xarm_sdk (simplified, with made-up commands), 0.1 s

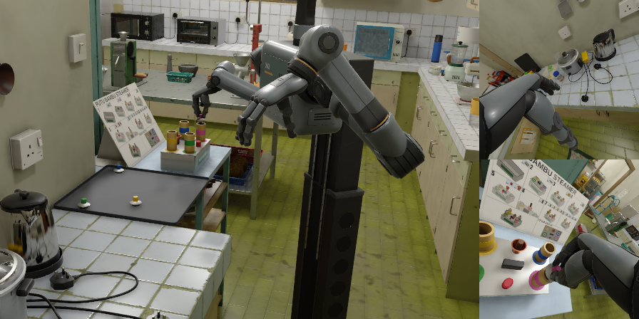R 145 -643 198, 0 -1 -100, 50 -87 0, 8, tips 17 32 124, 24 56 125, 6 56 125, -14 42 56. L 381 471 457, 0 0 -100, -100 0 0, 96, tips 17 13 122, 29 -106 123, 6 -107 125, -18 -107 121. Base. Camera 879 1476 791, -38 -87 -33, -92 38 5
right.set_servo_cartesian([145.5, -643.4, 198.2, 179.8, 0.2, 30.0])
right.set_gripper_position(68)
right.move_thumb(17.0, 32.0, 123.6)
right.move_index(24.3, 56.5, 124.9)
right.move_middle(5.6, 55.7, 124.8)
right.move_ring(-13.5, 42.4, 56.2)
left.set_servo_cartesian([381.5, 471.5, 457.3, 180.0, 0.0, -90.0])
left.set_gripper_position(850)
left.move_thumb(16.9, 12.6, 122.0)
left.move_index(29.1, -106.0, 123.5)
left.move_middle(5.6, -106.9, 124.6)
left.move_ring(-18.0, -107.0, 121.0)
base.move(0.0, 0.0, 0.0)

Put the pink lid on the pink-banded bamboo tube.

right.set_servo_cartesian([145.3, -643.5, 197.1, 179.5, 0.1, 30.0])
right.set_gripper_position(0)
right.move_thumb(18.5, 48.0, 118.8)
right.move_index(23.4, 48.4, 121.9)
right.move_middle(5.6, 47.1, 120.8)
right.move_ring(-13.4, 42.5, 56.1)
